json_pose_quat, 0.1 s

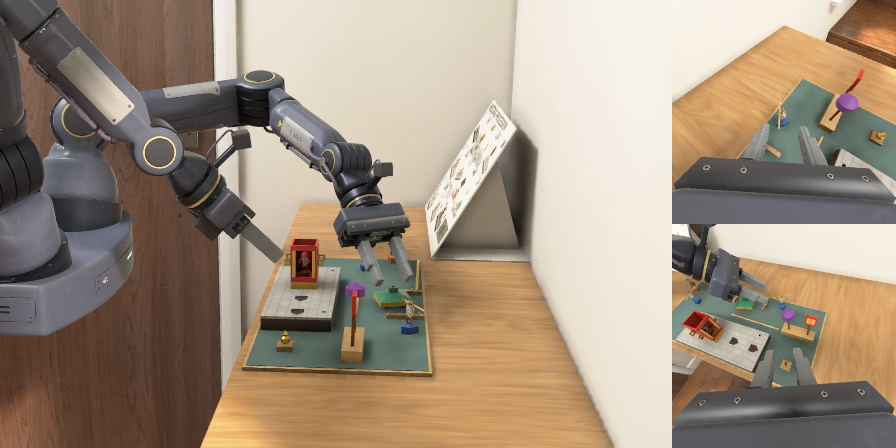R 461 -215 165, 64 29 -71, 42 -91 0, 26. L 637 -76 87, 37 -64 -67, -87 -49 0, 42. Base. Camera 627 -1510 550, -5 96 -26, 100 6 1
{"right": {"position": [0.461, -0.215, 0.165], "rotation": [0.082, -0.902, -0.197, -0.375], "gripper": 0.026}, "left": {"position": [0.637, -0.076, 0.087], "rotation": [0.202, 0.790, -0.461, 0.350], "gripper": 0.042}, "base": [0.000, 0.000, 0.000]}

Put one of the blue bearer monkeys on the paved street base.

{"left": {"position": [0.644, -0.089, 0.061], "rotation": [0.198, 0.794, -0.454, 0.353]}}
